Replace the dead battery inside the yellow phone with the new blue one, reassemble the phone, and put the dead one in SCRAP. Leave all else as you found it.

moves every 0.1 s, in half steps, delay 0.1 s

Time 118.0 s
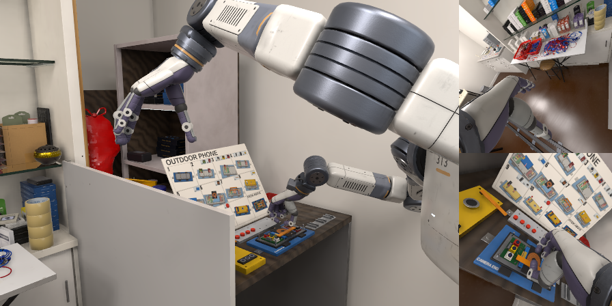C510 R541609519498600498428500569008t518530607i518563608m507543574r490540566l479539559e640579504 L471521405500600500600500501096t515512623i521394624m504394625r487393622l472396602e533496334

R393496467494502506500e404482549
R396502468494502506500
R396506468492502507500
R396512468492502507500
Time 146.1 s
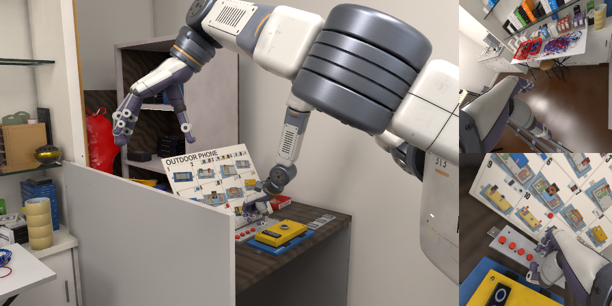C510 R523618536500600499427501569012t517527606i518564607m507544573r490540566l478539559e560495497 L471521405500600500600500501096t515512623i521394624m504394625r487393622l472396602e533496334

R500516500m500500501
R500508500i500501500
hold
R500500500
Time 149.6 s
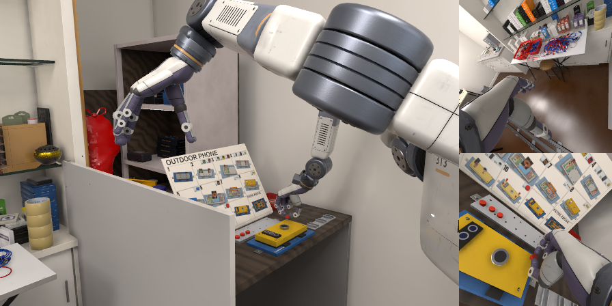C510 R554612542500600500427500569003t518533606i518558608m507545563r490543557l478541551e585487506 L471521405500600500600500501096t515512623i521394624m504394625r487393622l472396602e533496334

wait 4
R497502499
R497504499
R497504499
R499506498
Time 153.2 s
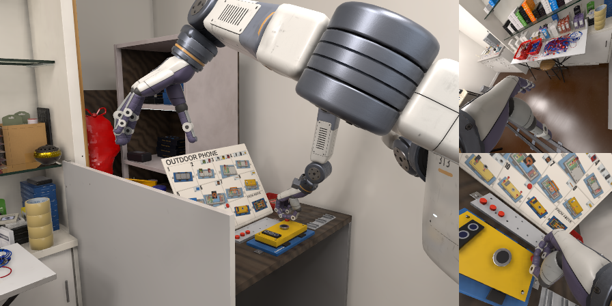C510 R553615542499600500427499569000t517539604i520550605m506543569r491540561l479540555e584489507 L471521404500600500600500501096t515512623i521394624m504394625r487393622l472396602e533496334

Rt503516491i503486491m500500497l500500498
Rt503517490i503485490m500500497r500501497l500500498
R504508500m500500497r500501498l500501498
hold
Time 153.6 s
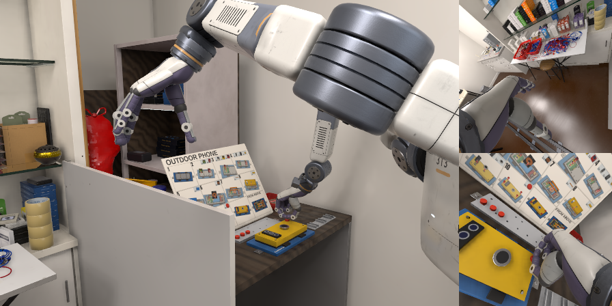C510 R553614542499600500427499568000t517540605i520550606m506543565r490541558l479540553e584489507 L471521405500600500600500501096t515512623i521394624m504394625r487393622l472396602e533496334

R503502498t502511494i502492494m500500501r500500502l500500501
R501496497t501498499i499505499m500498504r500499506l501499504
Rt500490501i498515501m500500507r500499505l501497505
Rt500488502i498515502l500499506
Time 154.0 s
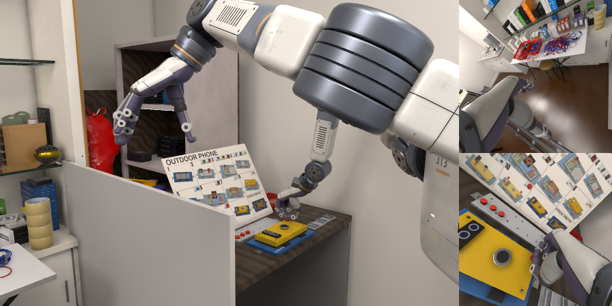C510 R553614542500600500427500569000t518539604i519552605m506542567r490540561l479540554e584488507 L471521405500600500600500501096t515512623i521394624m504394625r487393622l472396602e533496334

Rm500500504r500500502
R500502500t500496501m500500502r500500502
R500508500m500501503r500500502
R500512500m500501503r500500502
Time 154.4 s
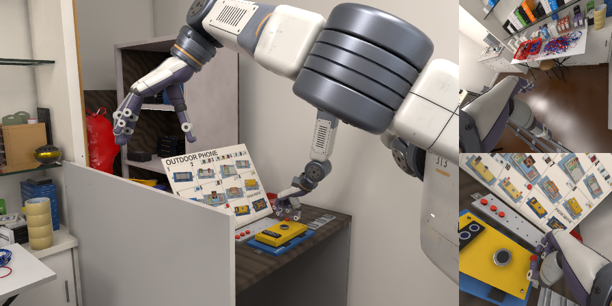C510 R553614542500600500427500569010t517528606i518565608m506542572r490540564l478539559e583488507 L471521405500600500600500501096t515512623i521394624m504394625r487393622l472396602e533496334

Rr500500502
hold
hold
Rt500505500i500495500
hold
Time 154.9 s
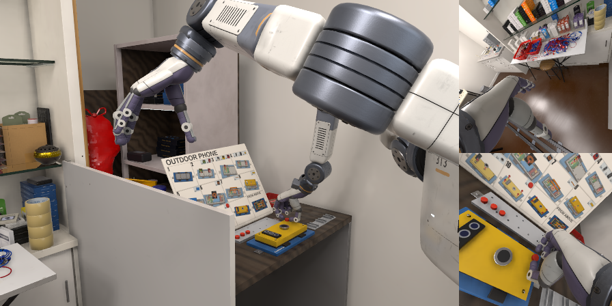C510 R553615542500600500427500569011t517529606i518565608m506543574r490540566l478539559e583489507 L471521405500600500600500501096t515512623i521394624m504394625r487393622l472396602e533496334

Ri501495500
Rt500499500i501495500
Rt500497500i501495500
Ri500497500
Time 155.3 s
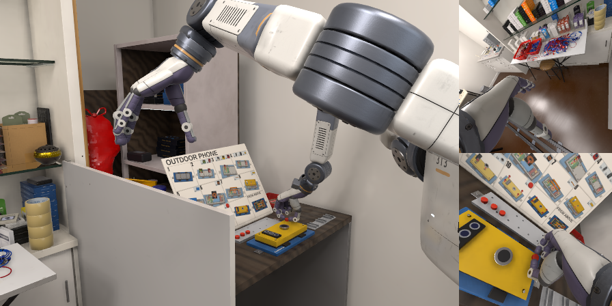C510 R553615542500600500427500569005t517531607i518559608m506543574r490540566l478539559e583489507 L471521405500600500600500501096t515512623i521394624m504394625r487393622l472396602e533496334

Rt500502498i500498498m500500499
Rt501506498i501496497m500500497r500500497l501500497
Rt501505498i501497497
R500496500t500504499i500496498m500500497r500500497
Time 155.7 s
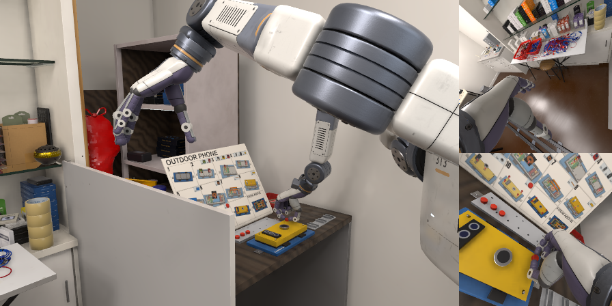C510 R553615542500600500427500569004t518532606i519558608m506543573r490540564l479539558e583489507 L471521405500600500600500501096t515512623i521394624m504394625r487393622l472396602e533496334

R500492500m500500497r500500497l501500498
R498492501i501494498m500500497r500500497l500500498
Rt500504498i501494497m500500497l500500498
Rt500505497m500500497r500500497l500500498
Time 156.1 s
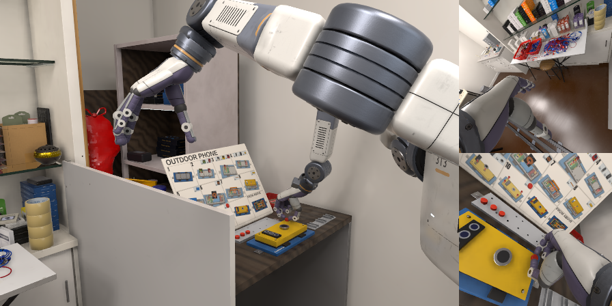C510 R553614542500600500427500569004t518532607i518558608m506543569r491540561l479539555e583489507 L471521405500600500600500501096t515512623i521394624m504394625r487393622l472396602e533496334

Rt500506496i501493496m500500497l500501498
Rt500507496m500500497r500501497l500501498
Ri501492495m500500497l500501498
Ri502492495m500501498
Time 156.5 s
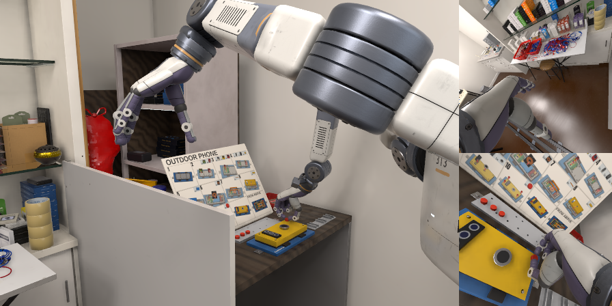C510 R553614542500600500427500569004t518532607i518558608m506543565r491540558l479540553e583489507 L471521405500600500600500501096t515512623i521394624m504394625r487393622l472396602e533496334

Rt500504498i501496498
R500500500t500500499i500500501m500500502r500499501l500500501
Rt500498500i499502500
R499496498t500495501i499505500
R494486497t500492501i499509499m500500502r500500502l500500502
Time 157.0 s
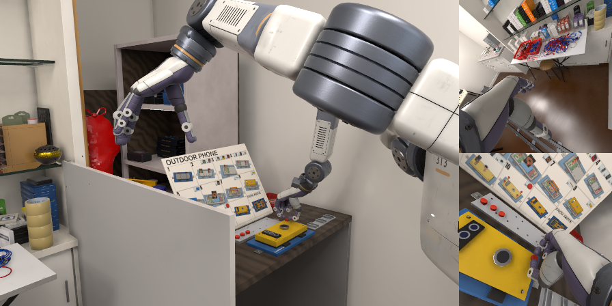C510 R553614542500600500427500569005t518531607i518559609m506544566r491540558l478541553e583488507 L471521405500600500600500501096t515512623i521394624m504394625r487393622l472396602e533496334

R485472495t499496499m500500505r500500502l500499504
R463466489t500499499m500500506r500500505
R435466480t500502499i500501500m500500506l500500503
R411478473l500500502
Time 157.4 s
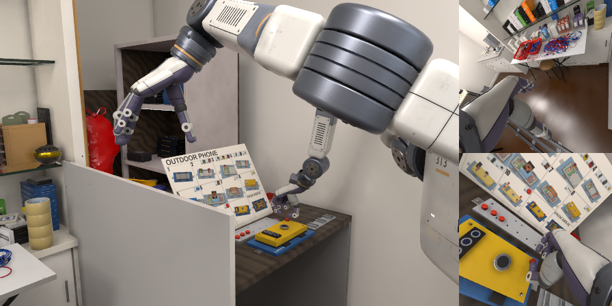C510 R549609541500600500427500569014t517526607i517567608m506543571r491539562l478540556e580484502 L472521405500600500600500501096t515512623i521394624m504394625r487393622l472396602e533496334

R397494470m500500502r499500502
R396514468m500500501r499501503l501499502
R399532469r500500502
R417546472r500501501
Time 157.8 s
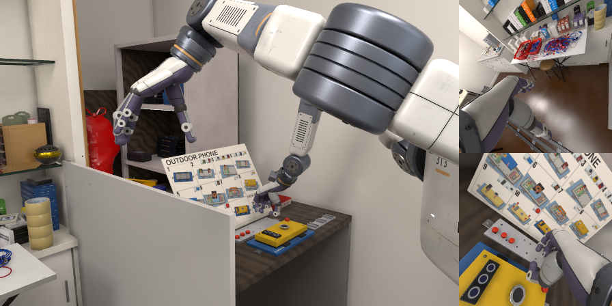C510 R530609535500600500427500569013t518527607i517567608m506543574r490540565l479539559e564486495 L471521405500600500600500501096t515512623i521394624m504394625r487393622l472396602e533496334

R438554481r500500501
R463550489
R481542495
R495528499
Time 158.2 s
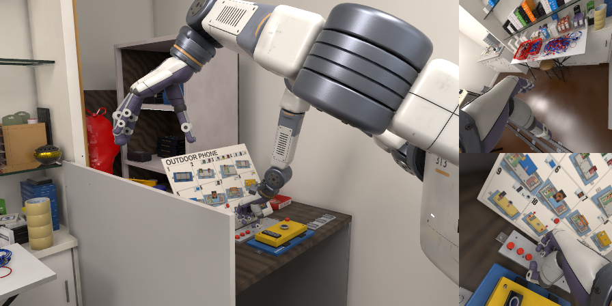C510 R519619531500600500427500569013t518527607i517567608m506543574r490540566l479539559e554495492 L471521405500600500600500501096t515512623i521394624m504394625r487393622l472396602e533496334

R500516500
hold
R500502500
hold
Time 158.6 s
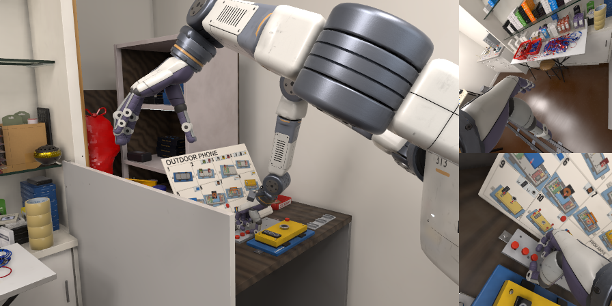C510 R518622531500600500427500569013t518527607i517567608m506543574r490540566l479539559e553497493 L471521405500600500600500501096t515512623i521394624m504394625r487393622l472396602e533496334

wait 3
Rt500505500i501495500
hold
Ri501495500
Ri500495500
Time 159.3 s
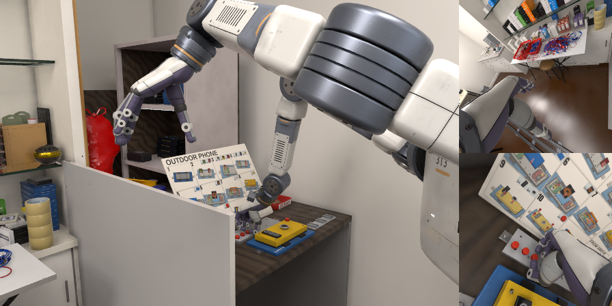C510 R518622531500600500427500569006t518532607i518562608m506543574r490540566l479539559e553497493 L471521405500600500600500501096t515512623i521394624m504394625r487393622l472396602e533496334

Ri500495500
Rt500497500i500495500
Rt500499499i500499499
Rt500503498i500497498m500500499r500501498l500500499
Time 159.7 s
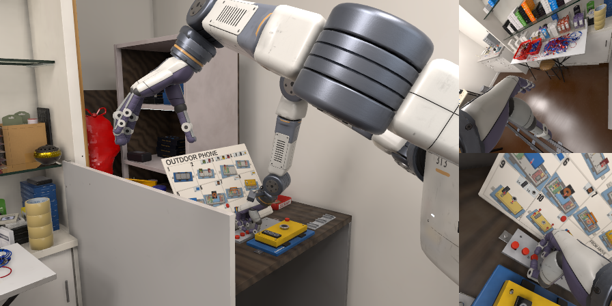C510 R518621531500600500427500569005t518530607i518558608m506543574r490540566l479539559e553497493 L471521405500600500600500501096t515512623i521394624m504394625r487393622l472396602e533496334

R501494502t500504498m500500497r500500497l500500498
R503484501t500504499i500496499l500500497
R514468501t500504498i501495498m500500497r500500497
R532452500t500504498i501494497m500500497r500500497l501501498
